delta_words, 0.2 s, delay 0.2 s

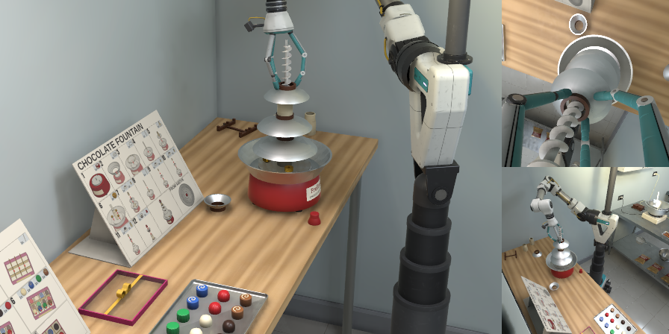R 93 725 2154, 10 97 -21, 55 12 83, 48, tips 0 -33 199, 20 11 197, -30 17 199. Base. Camera 1078, 0 42 91, 100 0 0

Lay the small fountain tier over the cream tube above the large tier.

R left 3 down 2 away 1 tipaway 0 close 15t500508498i500500501m508491498 B500500500
